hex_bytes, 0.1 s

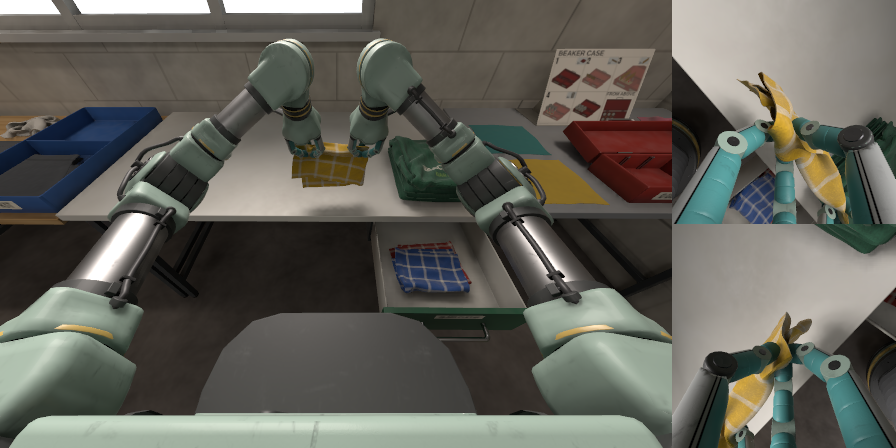R 69 328 546, -4 90 43, 0 43 -90, 2, tips 0 -13 147, 7 3 147, -7 3 148. L -76 327 545, 2 90 44, -1 -44 90, 6, tips 0 15 145, 5 -3 146, -10 -5 146. Base. Head 0 49. Camera 1341, 0 75 66, 100 0 0

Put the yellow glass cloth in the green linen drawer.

800800800800800800C19800800800800800800800800800800800800800800800D7B8008008008008008008008008008017D07FE800800
